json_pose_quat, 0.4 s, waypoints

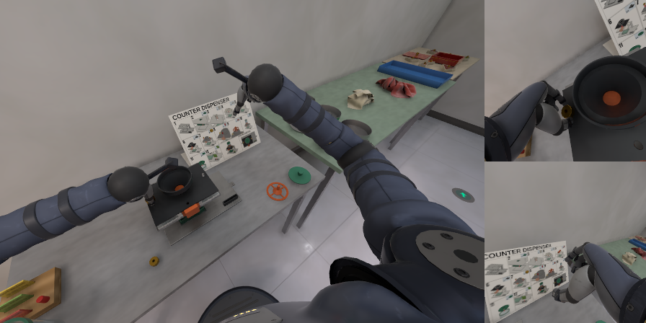R 627 -205 380, 45 21 -87, 79 -54 29, 43, tips 15 7 124, 15 87 125, 6 44 74, -10 40 66, -22 39 59. L 502 151 175, -1 1 -100, -90 -43 0, 12, tips 13 -28 124, 16 -65 126, 7 -45 70, -10 -42 62, -22 -40 56. Base. Head -21 47. Camera 125 -29 661, 64 -24 -73, -35 -94 0
{"right": {"position": [0.627, -0.205, 0.380], "rotation": [0.022, 0.838, 0.480, 0.259], "gripper": 0.043, "thumb": [0.015, 0.007, 0.124], "index": [0.015, 0.087, 0.125], "middle": [0.006, 0.044, 0.074], "ring": [-0.010, 0.040, 0.066], "little": [-0.022, 0.039, 0.059]}, "left": {"position": [0.502, 0.151, 0.175], "rotation": [0.003, -0.845, 0.535, 0.006], "gripper": 0.012, "thumb": [0.013, -0.028, 0.124], "index": [0.016, -0.065, 0.126], "middle": [0.007, -0.045, 0.070], "ring": [-0.010, -0.042, 0.062], "little": [-0.022, -0.040, 0.056]}, "base": [0.000, 0.000, 0.000], "head": [-0.362, 0.818]}

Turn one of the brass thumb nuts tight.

{"right": {"position": [0.626, -0.205, 0.380], "index": [0.014, 0.087, 0.125], "middle": [0.006, 0.044, 0.073], "little": [-0.021, 0.039, 0.059]}, "left": {"gripper": 0.000, "thumb": [0.010, -0.049, 0.121], "index": [0.022, -0.046, 0.120], "middle": [0.006, -0.045, 0.069], "little": [-0.021, -0.040, 0.055]}}
